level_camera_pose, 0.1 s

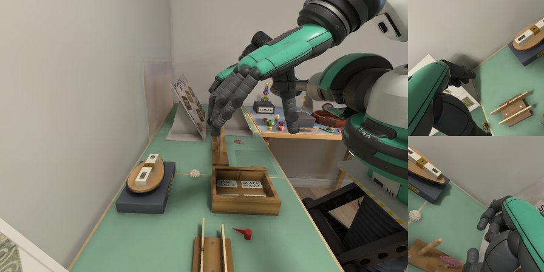R 77 166 672, -5 100 0, -100 -5 2, 17, tips 16 24 107, 17 69 108, 6 43 74, -10 40 66, -21 39 60. L 80 103 275, 0 100 0, 100 0 -3, 96, tips 15 12 123, 21 -106 124, 4 -106 125, -13 -107 122, -28 -104 102. Camera 406, 1 41 91, 100 -3 0
R519542418495600500400495502017t500500500i500500500m500500500r500500500l500500500 L520526319500600500600500497096t500500500i500500500m500500500r500500500l500500500

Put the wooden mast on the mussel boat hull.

R519548411495600500400495503018m500500501l500500501
